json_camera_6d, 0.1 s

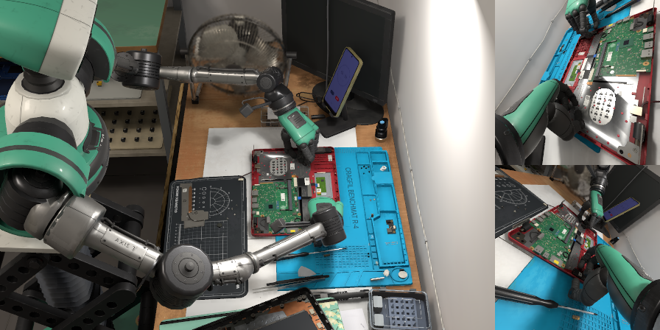R 157 150 1641, 5 59 81, 1 -81 59, 12, tips 17 28 107, 17 67 108, 6 43 74, -10 40 65, -22 39 58. L 128 -10 1821, 7 73 68, -69 -46 57, 2, tips 17 -35 106, 18 -59 108, 6 -44 74, -10 -40 66, -22 -39 60. Base. Camera 1246, -6 -73 -68
{"right": {"position": [0.157, 0.150, 1.641], "rotation": [-0.999, 0.025, 0.047, 0.007, -0.810, 0.586], "gripper": 0.012, "thumb": [0.017, 0.028, 0.107], "index": [0.017, 0.067, 0.108], "middle": [0.006, 0.043, 0.074], "ring": [-0.010, 0.040, 0.065], "little": [-0.022, 0.039, 0.058]}, "left": {"position": [0.128, -0.010, 1.821], "rotation": [-0.725, 0.502, -0.472, -0.685, -0.459, 0.565], "gripper": 0.002, "thumb": [0.017, -0.035, 0.106], "index": [0.018, -0.059, 0.108], "middle": [0.006, -0.044, 0.074], "ring": [-0.010, -0.040, 0.066], "little": [-0.022, -0.039, 0.060]}, "base": [0.000, 0.000, 0.000]}

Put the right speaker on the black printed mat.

{"right": {"position": [0.157, 0.148, 1.639], "rotation": [-0.999, 0.025, 0.047, 0.007, -0.810, 0.586], "gripper": 0.008, "thumb": [0.017, 0.030, 0.106], "index": [0.017, 0.065, 0.107], "middle": [0.006, 0.044, 0.074], "ring": [-0.010, 0.040, 0.065], "little": [-0.021, 0.040, 0.059]}, "left": {"position": [0.128, -0.006, 1.825], "rotation": [-0.726, 0.500, -0.473, -0.685, -0.466, 0.560], "gripper": 0.003, "thumb": [0.017, -0.035, 0.106], "index": [0.017, -0.063, 0.110], "middle": [0.006, -0.043, 0.074], "ring": [-0.010, -0.040, 0.066], "little": [-0.021, -0.039, 0.060]}, "base": [0.000, 0.000, 0.000]}
